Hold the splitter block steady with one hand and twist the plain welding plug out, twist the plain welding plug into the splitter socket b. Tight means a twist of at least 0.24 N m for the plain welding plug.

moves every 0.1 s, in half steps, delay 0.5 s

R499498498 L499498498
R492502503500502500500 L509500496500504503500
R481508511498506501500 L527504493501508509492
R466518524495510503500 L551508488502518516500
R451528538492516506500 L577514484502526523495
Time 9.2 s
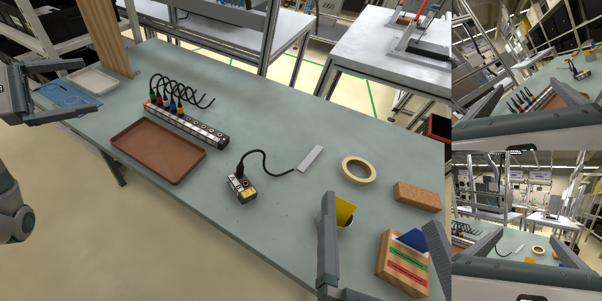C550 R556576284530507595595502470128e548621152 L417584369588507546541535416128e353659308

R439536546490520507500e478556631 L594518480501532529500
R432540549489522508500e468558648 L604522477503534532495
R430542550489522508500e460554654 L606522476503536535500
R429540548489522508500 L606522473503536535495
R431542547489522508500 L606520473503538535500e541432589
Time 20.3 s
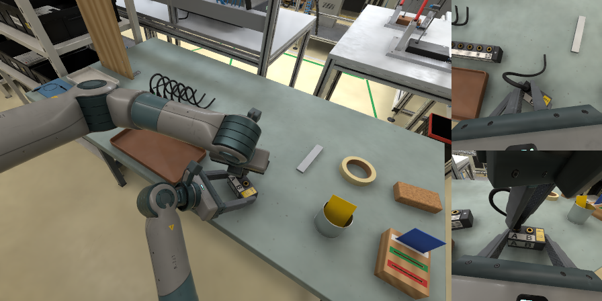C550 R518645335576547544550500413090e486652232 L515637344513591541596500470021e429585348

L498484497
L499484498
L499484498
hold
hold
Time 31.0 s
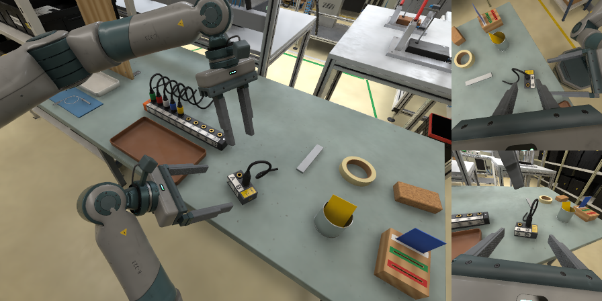C550 R498629324576547544550500413120e482650238 L512603343526590466420501440050e412564358

hold
hold
hold
hold
hold
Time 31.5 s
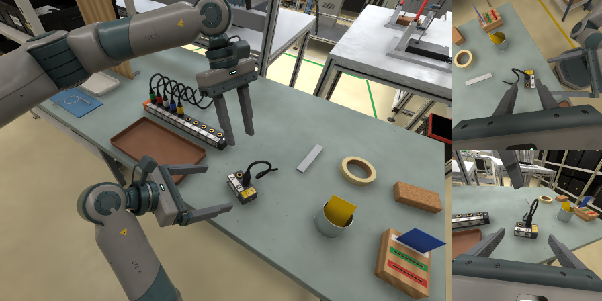C550 R498629324576547544550500413120e482650238 L512603343526590466420501440050e412564358

done
